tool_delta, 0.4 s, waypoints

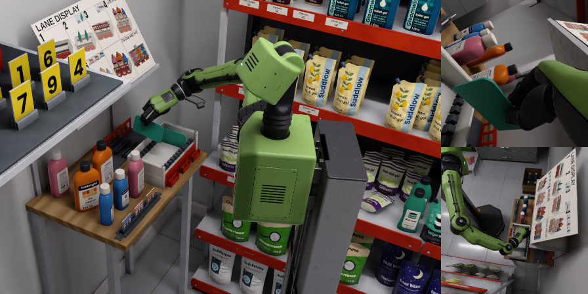R -191 1079 1652, -61 79 7, -51 -33 -80, 0, tips 15 39 125, 25 52 126, 7 55 125, -10 42 56. Base. Camera 2125, 4 58 81, 100 -7 0

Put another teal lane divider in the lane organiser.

R556489492499518479500t503513495i497492497m499495498r500501500 B500500500
